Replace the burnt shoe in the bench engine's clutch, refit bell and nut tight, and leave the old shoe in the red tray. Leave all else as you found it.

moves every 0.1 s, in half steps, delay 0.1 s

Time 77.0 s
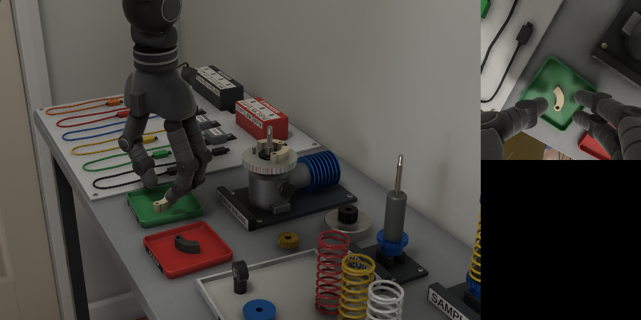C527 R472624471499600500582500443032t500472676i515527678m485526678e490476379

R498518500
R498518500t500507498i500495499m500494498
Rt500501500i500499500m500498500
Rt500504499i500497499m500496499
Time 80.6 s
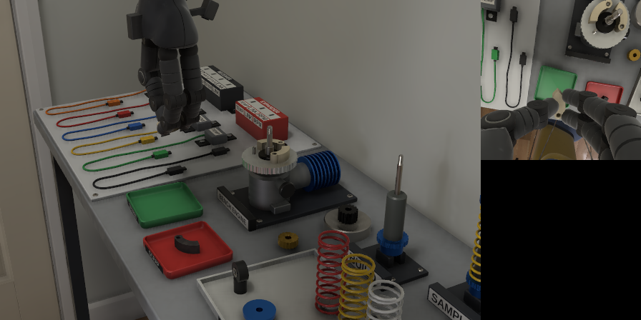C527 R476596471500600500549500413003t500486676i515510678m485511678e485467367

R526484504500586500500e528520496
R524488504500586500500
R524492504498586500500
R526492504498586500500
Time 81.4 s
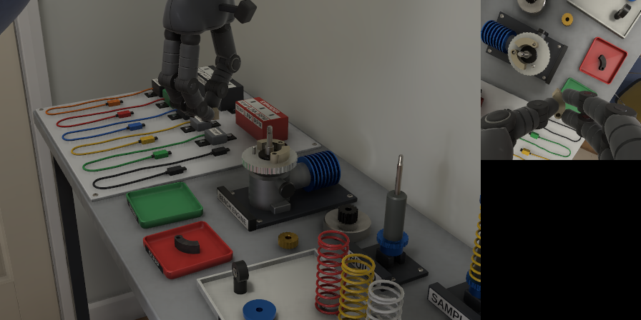C527 R488593473500600500430500429003t500486676i515510678m485511678e497477365

R526498504500586500500
R526498504500586500500e524526502
R524500504500586500500e512516503
R524498504500586498500e496498502
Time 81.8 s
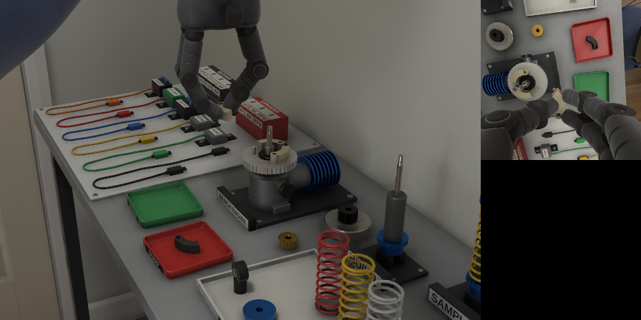C527 R494593473499600500401499485003t500486676i515510678m485511678e503483365

R524498502498586498500e502504504
R524498504500584500500e514514503
R524506504500576500500e504504502
R520514502500564500500e500502504
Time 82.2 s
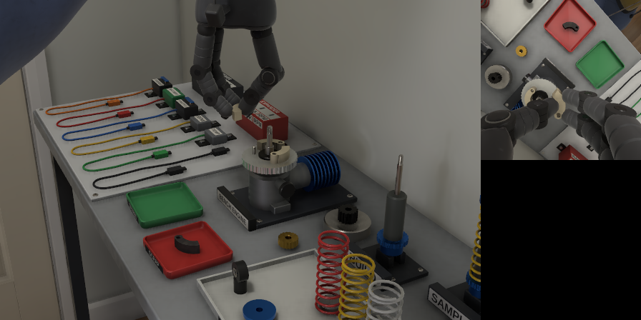C527 R500593474500600500411500546003t500486676i515510678m485511678e504484366

R510524501500542498500e510514505
R504538502500520500500e520526504
R500544502500506500500
R498540500
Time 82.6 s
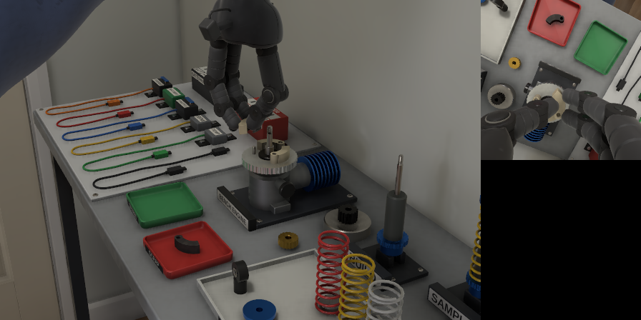C527 R502598474500600500426500567003t500486676i515510678m485511678e506486367

R496526500
hold
R498500502
R498498500
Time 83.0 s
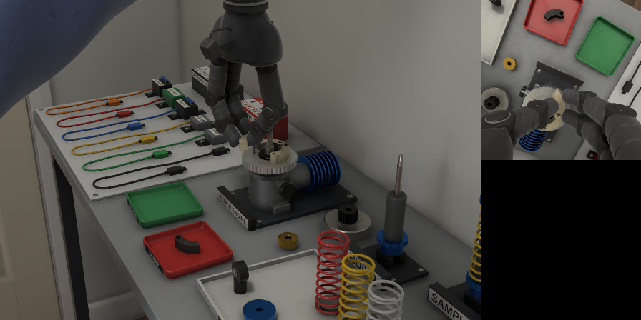C527 R502605474500600500426500568003t500486676i515510678m485511678e508490368

hold
R498500500500502500500
R498504502
R498508502
R498510502
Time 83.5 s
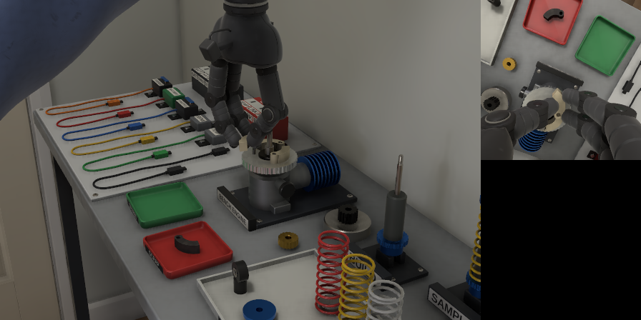C527 R502605474500600500427500568003t500486676i515510678m485511678e509490368

R498510500
R498510500
R498498500
hold
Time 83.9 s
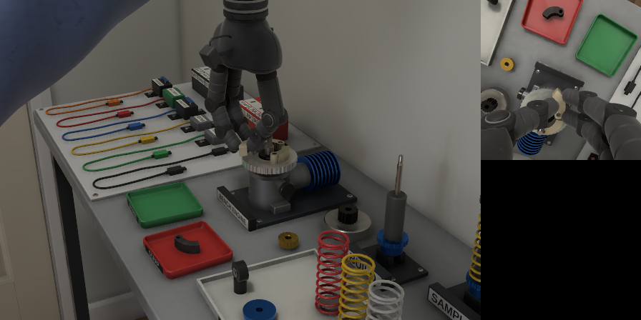C527 R502608474500600500427500568003t500486676i515510678m485512678e509492368

hold
hold
hold
hold
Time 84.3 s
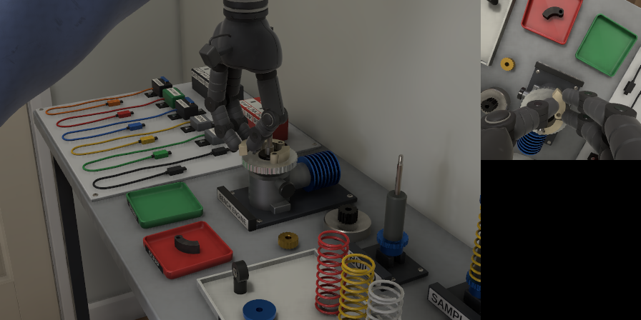C527 R502607474500600500427500568003t500486676i515510678m485512678e509491368

hold
R500502500
R500506500
R498508502
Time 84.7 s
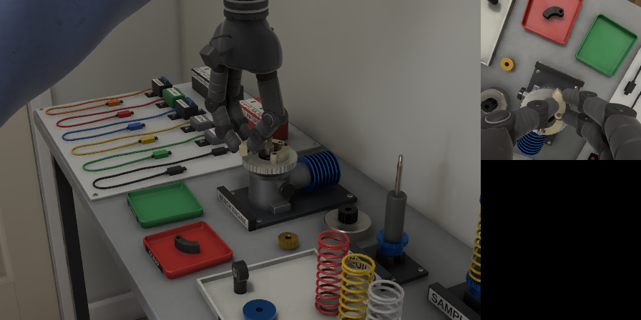C527 R502607474500600500427500568003t500486676i515510678m485512678e509491368

R498508502502500498500
hold
R498500500
hold
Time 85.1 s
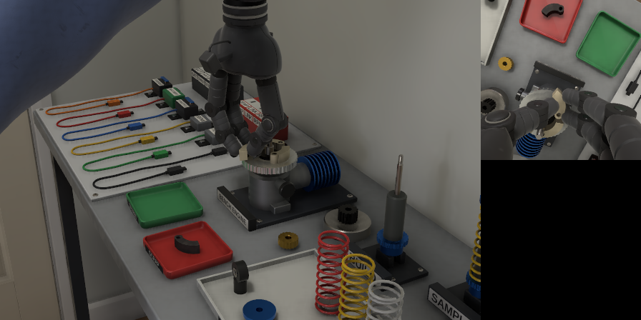C527 R502609474500600501427500568003t500486676i515510678m485512678e510492368

Rt500510496m500490496
Rt500508497i500493497m500492497
R500498500500498500500t500503499i500497499m500497499
Rt500499500i500501500m500501500
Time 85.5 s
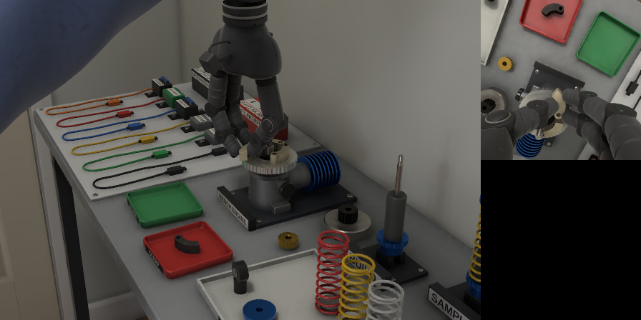C527 R502609474500600501427500568003t500486676i515511678m485512678e510493368

Rt500498500i500502500m500502500
R496498500500498500500t500497500i500503500m500503500
R491498493t500496500i500504500m500504500
R485496483500500500500t500492500i500509500m500508500
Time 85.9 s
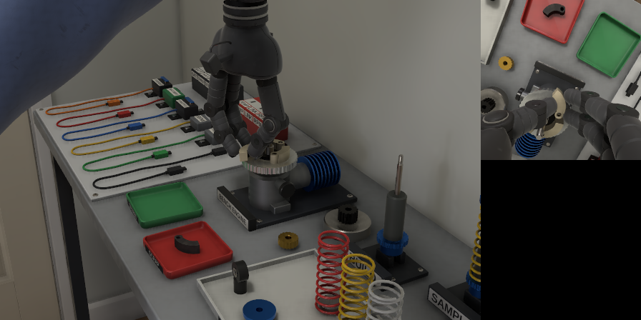C527 R502609474500600501426500567009t500483676i515514678m485515678e510493368

R482494475500502500500t500495500i500507499m500506499
R482494473i500505500
R486498469m500501500
R492500469
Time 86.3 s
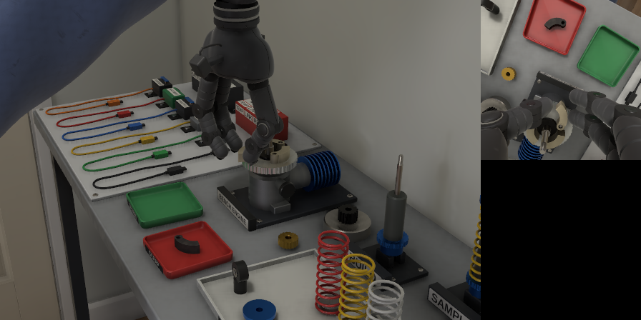C527 R499608469500600501426500567021t500477676i515521678m485521678e511492363

R504498472
R514498475e502496478
R519498483
R521498488
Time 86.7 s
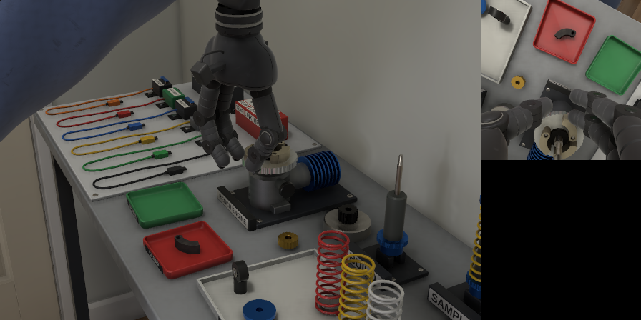C527 R501608462500600501426500567021t500477676i515521678m485521678e512491357

R522498494
R520498498
R510498499
hold
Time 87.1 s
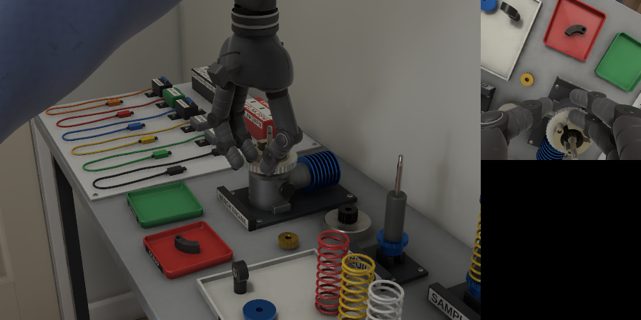C527 R505608461500600501426499567021t500477676i515521678m485521678e513491355

hold
hold
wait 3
R496498504
hold
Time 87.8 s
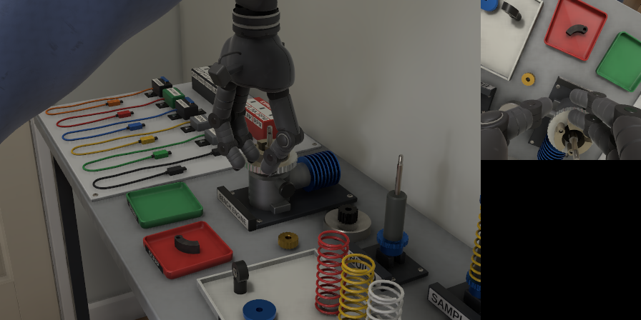C527 R505608461500600501426499567021t500477676i515521678m485521678e513491355

hold
hold
R498484498
R496468496
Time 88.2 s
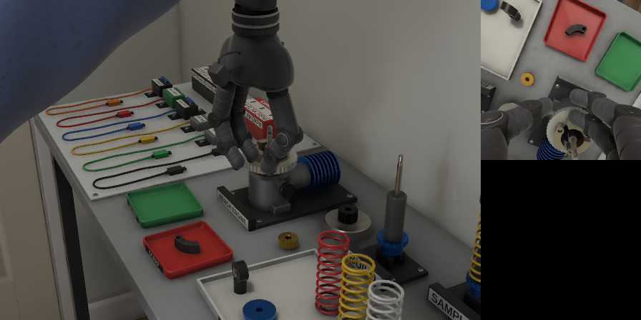C527 R505608461500600501426500567021t500477676i515521678m485521678e513491355

R496444496
R498430502
R505436518e471468510
R513456535498502500500
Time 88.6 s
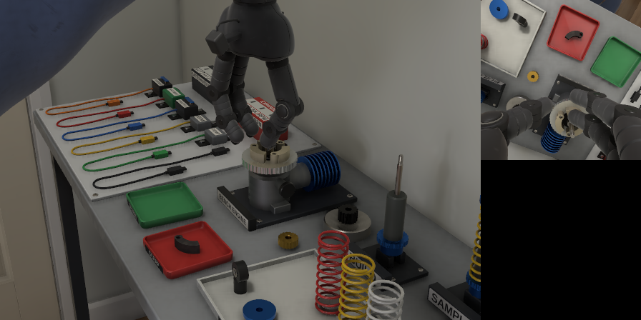C527 R505596461500600501426499567021t500477676i515521678m485521678e510486352

R522480556
R529494570
R527500562
R517498541
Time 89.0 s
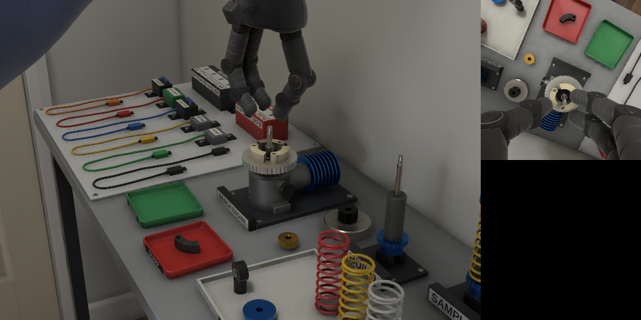C527 R511592473499600500427500568021t500477676i515521678m485521678e505484363

R506498520
R500498506
hold
R498498500
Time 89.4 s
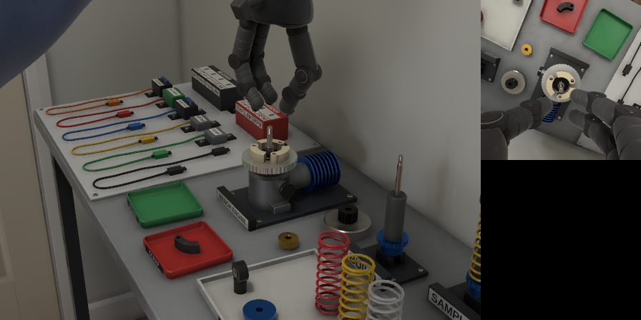C527 R512592477500600500427500568021t500477676i515521678m485521678e504485368

R498498500500498498500t500496501i500504500m500505500
R500498498500488498500t500489501i500511500m500511500
R502498496500474500500t500490500
R508498493500452500500e487484493
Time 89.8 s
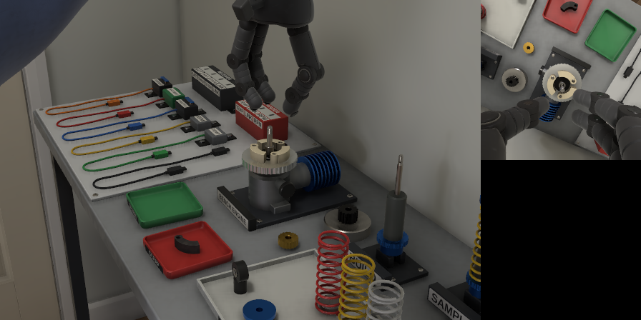C527 R513592476501600500423500563035t500471677i515528678m485528678e504485368

R511498489500434500500e481476493
R513496487500418500500e477474492
R517498485500408498500e477474492
R519498483500404498500e473472492
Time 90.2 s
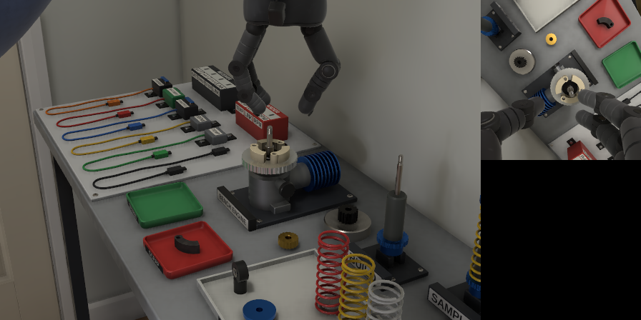C527 R515592474500600500403500525043t500467676i515532678m485532678e500480366

R519498485500404498500e471470494
R519496485500402500500
R517496485498402500500
R517498485500402498500
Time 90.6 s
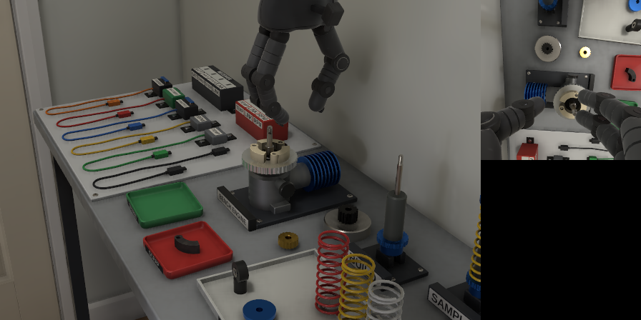C527 R520592470500600500415500447043t500467676i515532678m485532678e494473364

R517498485500402498500e466472501
R519498483500402498500e462472505
R517498485500402498500e464474507
R517498485500402500500e467478509
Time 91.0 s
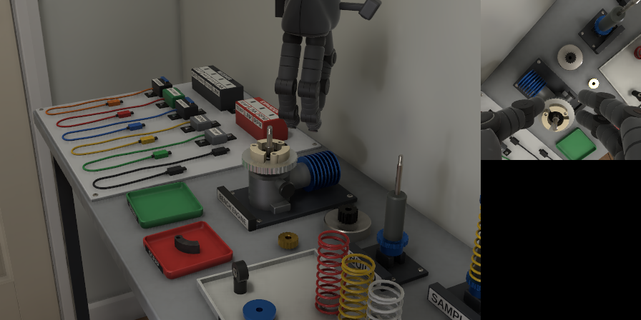C527 R524592467500600500472500404043t500467676i515532678m485532678e486467365

R519498485500402500500
R517498485500402498500
R517498485500402498500
R517498485498404498500
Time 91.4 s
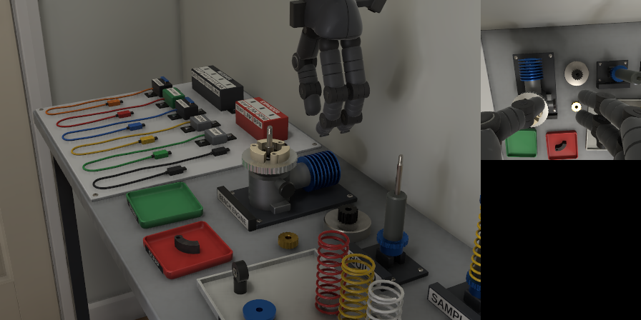C527 R529592463500600500543500410043t500467676i515532678m485532678e478462366

R519502485498404498500
R519504485500402500500
R519508485500402500500e472490526
R517514485500404498500
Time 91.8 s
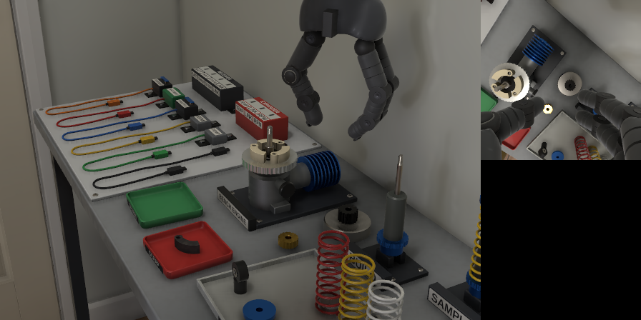C527 R533593460500600500592500460043t500467676i515532678m485532678e471458370

R515522487498410498500
R513532489498426500500e511514515
R509540491500448500500e542524493
R506554494500472500500e563532483
